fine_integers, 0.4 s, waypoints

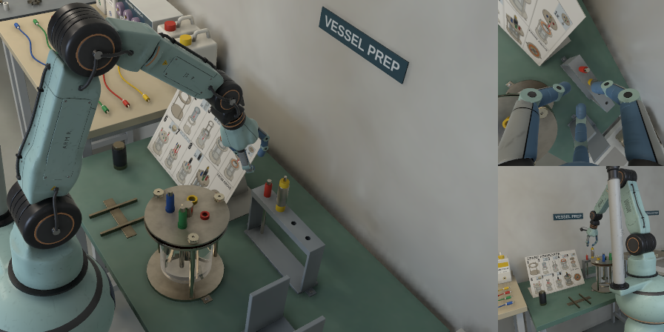R 504 5 1097, 41 0 -91, 38 -91 17, 37, tips 0 -26 147, 23 13 147, -23 13 147. Base. Camera -193 -899 2036, 46 61 -65, 83 -55 8
50406,461,109707,29235,6289,6285,3725,0,-2647,14700,2316,1338,14708,-2304,1341,14698,0,0,0

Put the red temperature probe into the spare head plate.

55815,-104,106521,30618,5798,1662,3712,0,-2653,14698,2275,1378,14722,-2343,1296,14692,-4,-11,0
